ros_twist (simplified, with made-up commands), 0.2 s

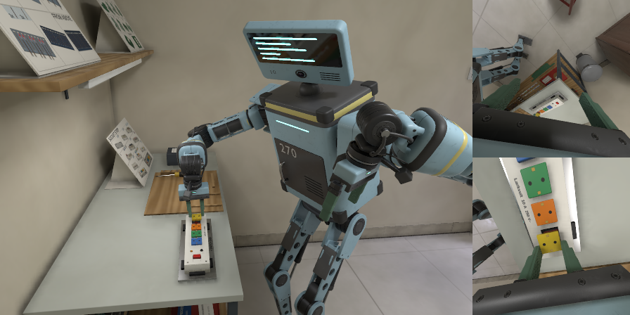R 437 -179 76, -8 -3 -100, 91 -41 -7, 36. L 341 401 362, 4 -25 -97, 98 18 0, 110. Base. Camera 881 819 715, -49 -79 -35, -85 52 2

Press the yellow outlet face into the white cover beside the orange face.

right_twist: {linear: {x: 0.004, y: 0.005, z: -0.001}, angular: {x: 0.00, y: 0.00, z: 0.00}}
right_gripper: {position: 0.000}
left_twist: {linear: {x: 0.000, y: 0.000, z: 0.000}, angular: {x: 0.00, y: 0.00, z: 0.00}}
left_gripper: {position: 0.110}
cmd_vel: {linear: {x: 0.000, y: 0.000}, angular: {z: 0.00}}
